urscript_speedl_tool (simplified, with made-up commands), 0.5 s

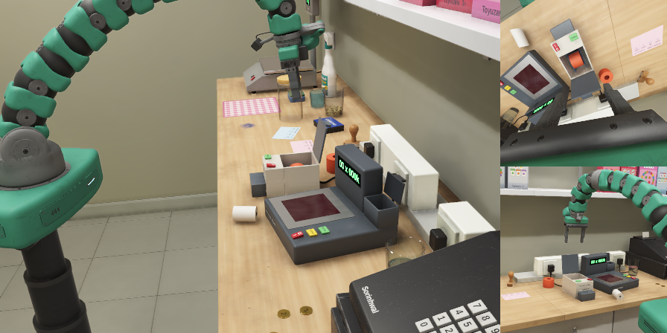R 97 352 1312, 13 99 -1, 13 -1 99, 72. Camera 628, -3 39 92, 100 7 0

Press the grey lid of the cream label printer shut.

speedl(in_tool([-0.132, -0.005, 0.134, -0.05, -0.37, -0.26]), a=5)
rq_move(116)
